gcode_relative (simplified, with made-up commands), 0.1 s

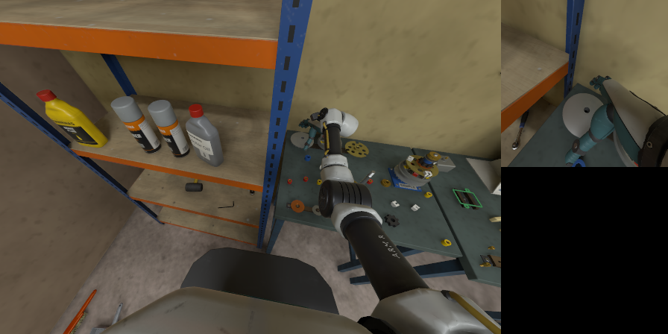R 711 -138 54, -1 41 -91, 99 10 4, 96, tips 15 -32 111, 21 125 111, 4 125 112, -12 127 108, -30 122 87. Base. Head 9 51. Camera 82 9 604, 60 10 -79, 15 -99 -1

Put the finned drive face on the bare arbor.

G91 G1 X0.1 Y-0.7 Z-6.6
